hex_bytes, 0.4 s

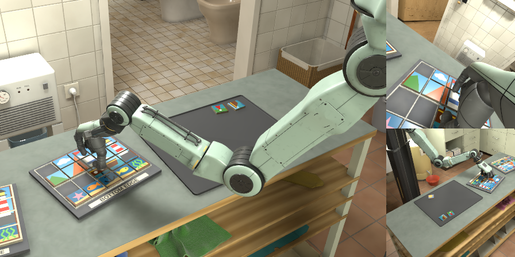R -265 843 1041, -9 99 -7, -65 0 76, 30, tips 22 22 129, 22 90 131, 8 53 87, -14 48 78. Base. Camera 891, 2 57 82, 100 -4 0

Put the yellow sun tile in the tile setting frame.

3F85FB7727E17E1975BBE8008008008008008008008008008007FF80E800800800
